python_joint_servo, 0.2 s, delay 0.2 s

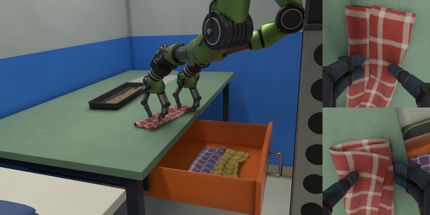R joints -7 -21 95 -24 -35 -146, 380 -216 819, 6 -2 -100, -97 22 -6, 52, tips 0 -35 146, 12 34 146, -12 34 147. L joints -40 3 77 -26 -47 -137, 446 -36 835, 0 0 -100, 99 -16 0, 35, tips 0 27 146, 12 -26 146, -12 -26 147. Torso joints 789. Base. Camera -48 1023 1204, 39 -88 -28, -92 -39 -5
right.servo_j([-0.114, -0.368, 1.663, -0.417, -0.608, -2.543])
right.gripper.move(0.052)
right.move_thumb(0.000, -0.035, 0.146)
right.move_index(0.012, 0.034, 0.146)
right.move_middle(-0.012, 0.034, 0.147)
left.servo_j([-0.693, 0.045, 1.344, -0.459, -0.818, -2.396])
left.gripper.move(0.035)
left.move_thumb(0.000, 0.027, 0.146)
left.move_index(0.012, -0.026, 0.146)
left.move_middle(-0.012, -0.026, 0.147)
torso.move(0.789)
base.move(0.000, 0.000, 0.000)

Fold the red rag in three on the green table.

right.servo_j([-0.114, -0.368, 1.661, -0.419, -0.605, -2.542])
right.gripper.move(0.053)
right.move_index(0.012, 0.035, 0.146)
right.move_middle(-0.012, 0.035, 0.146)
left.servo_j([-0.692, 0.091, 1.253, -0.458, -0.798, -2.373])
left.gripper.move(0.036)
